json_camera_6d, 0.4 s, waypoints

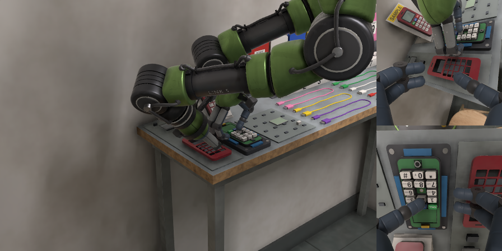R 111 22 1148, 5 90 44, -75 32 -58, 40, tips 0 -29 129, 12 28 131, -12 28 130. L 27 4 1051, 20 11 97, 69 69 -22, 40, tips 0 29 130, 12 -28 131, -12 -28 131. Base. Camera 534, -3 -90 -42
{"right": {"position": [0.111, 0.022, 1.148], "rotation": [0.657, 0.306, -0.689, -0.752, 0.321, -0.575], "gripper": 0.040, "thumb": [0.000, -0.029, 0.129], "index": [0.012, 0.028, 0.131], "middle": [-0.012, 0.028, 0.130]}, "left": {"position": [0.027, 0.004, 1.051], "rotation": [0.691, -0.720, -0.065, 0.694, 0.686, -0.220], "gripper": 0.040, "thumb": [0.000, 0.029, 0.130], "index": [0.012, -0.028, 0.131], "middle": [-0.012, -0.028, 0.131]}, "base": [0.000, 0.000, 0.000]}

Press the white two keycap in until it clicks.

{"right": {"position": [0.153, -0.001, 1.162], "rotation": [0.628, 0.260, -0.734, -0.774, 0.307, -0.553], "gripper": 0.022, "thumb": [0.000, -0.020, 0.129], "index": [0.012, 0.021, 0.130], "middle": [-0.012, 0.022, 0.131]}, "left": {"position": [0.025, 0.004, 1.052], "rotation": [0.690, -0.721, -0.065, 0.695, 0.684, -0.222], "gripper": 0.040, "thumb": [0.000, 0.030, 0.130], "index": [0.012, -0.028, 0.131], "middle": [-0.012, -0.028, 0.131]}, "base": [0.000, 0.000, 0.000]}
